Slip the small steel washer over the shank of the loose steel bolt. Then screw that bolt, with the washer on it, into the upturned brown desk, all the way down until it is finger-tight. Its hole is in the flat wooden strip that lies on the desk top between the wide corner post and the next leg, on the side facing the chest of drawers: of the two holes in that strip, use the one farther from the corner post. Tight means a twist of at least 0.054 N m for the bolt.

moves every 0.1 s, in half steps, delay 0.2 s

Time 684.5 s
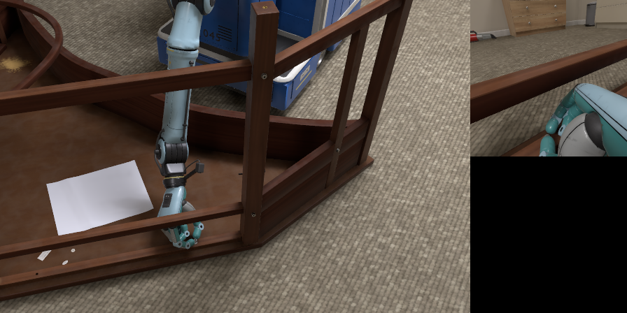C547 R478813460553578467448500415000t520543629i522567630m508552588r488548579l475546571e476678561

Rt501505497i501495497m500500498r500500498l500500498
R501502502500512500500t501509495i502492494m500500496r500500496l501500497
R501500502500532500500t501511494i502490493
R502500503500548500500i502489493m500500496r500500496l501501497
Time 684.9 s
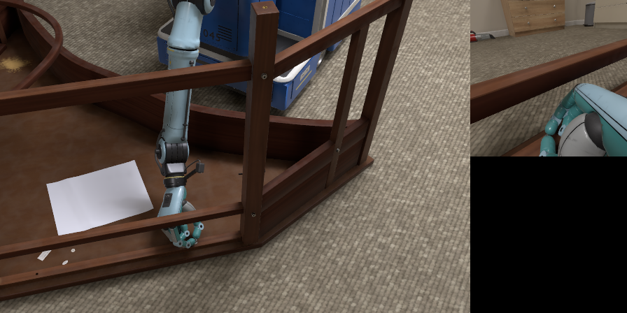C547 R478813460553578467447500415000t520543628i522566630m508552587r488548578l475546570e476678561

R505500503500554500500i502489494m500500496r500500497l501501497
R505500503501556502500t502511495m500500496r500500497l500501497e562490497
R505500503501558502500m500500496r500501497l500500497e563488483
R507500502501560502500
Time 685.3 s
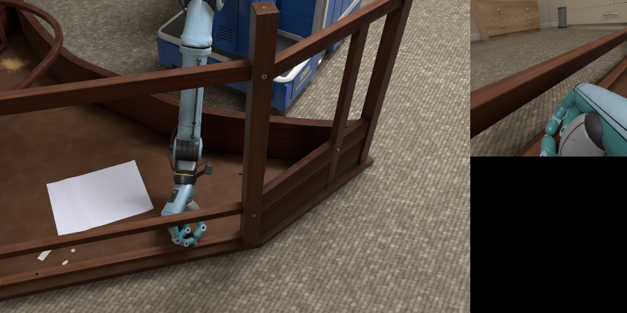C547 R478813460543578454427500432000t520544628i522565630m508552581r488548573l475547565e483677563

R507500502501562502500t502512494m500500496r500501497l500501497
R506500501501564502500
R506500501501570502500m500501497r500501497
R506500501501572502500l500501499
